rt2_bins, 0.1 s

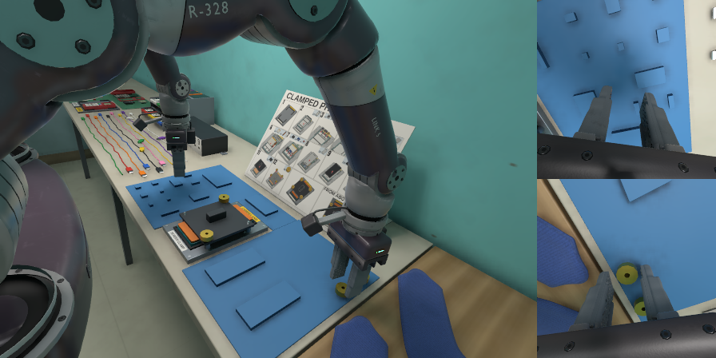R 504 -250 35, 0 0 -100, 25 97 0, 35. L 418 264 64, 0 0 -100, 43 90 0, 36. Base. Camera 137 -439 421, 58 67 -46, 78 -62 8

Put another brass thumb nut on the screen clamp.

0 128 128 126 128 128 128 161 128 128 128 128 128 128 159 128 128 128
